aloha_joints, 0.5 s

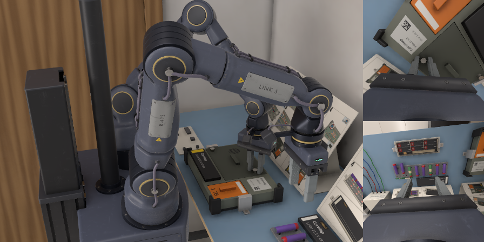R joints 8 4 -4 105 -21 68 -4, 375 -342 242, 0 0 -100, 0 100 0, 60. L joints -21 48 5 103 -33 43 93, 426 25 60, -1 0 -100, -66 75 0, 22. Torso joints 538. Base. Camera -84 -1099 845, 21 87 -45, 97 -25 -3
[-0.370, 0.840, 0.086, 1.793, -0.568, 0.752, 1.621, 0.20, 0.134, 0.072, -0.072, 1.837, -0.362, 1.179, -0.078, 0.55, 0.538, 0.000, 0.000, 0.000]

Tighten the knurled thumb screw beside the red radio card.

[-0.440, 0.836, -0.004, 1.796, -0.483, 0.725, 1.951, 0.00, 0.134, 0.073, -0.072, 1.836, -0.361, 1.179, -0.078, 0.55, 0.538, 0.000, 0.000, 0.000]
